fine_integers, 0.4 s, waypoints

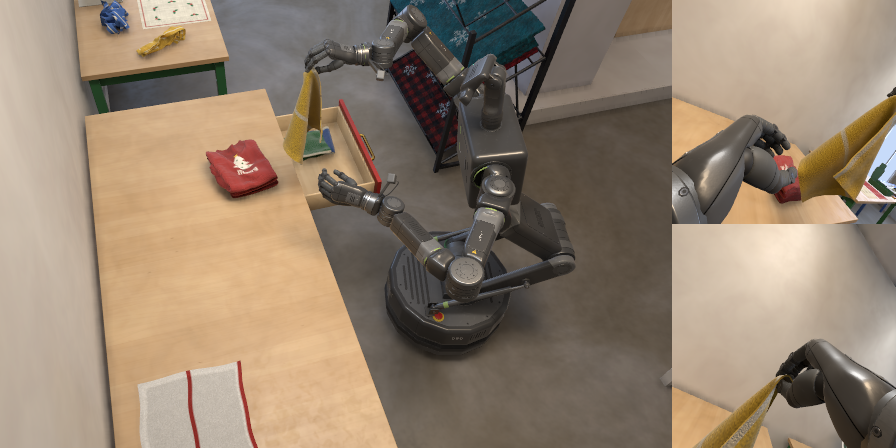R 621 -61 1259, 81 16 -57, 56 11 82, 0, tips 16 45 122, 20 57 125, 4 55 124, -12 52 122, -27 54 109. L 555 139 1033, 45 -88 -17, -86 -38 -33, 27, tips 15 -26 124, 21 -68 125, 4 -68 125, -13 -69 121, -28 -71 109. Base. Camera 651 1399 2383, -6 -62 -78, -100 3 6
62109,-6135,125935,14997,18165,9557,0,1565,4487,12179,2046,5732,12514,375,5529,12381,-1225,5248,12174,-2742,5428,10936,55481,13925,103329,15777,-13800,16446,2746,1491,-2576,12448,2122,-6816,12530,422,-6829,12539,-1258,-6878,12150,-2788,-7076,10943,0,0,0

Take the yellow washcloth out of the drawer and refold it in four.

62024,-6320,126135,15294,17675,9380,52,1680,5825,11585,1996,4602,12095,400,5277,12256,-1226,5267,12175,-2745,5452,10937,54611,11609,102013,16406,-11103,16068,2657,1476,-2595,12449,2124,-6795,12531,420,-6809,12541,-1258,-6772,12150,-2785,-7011,10943,1,4,-1
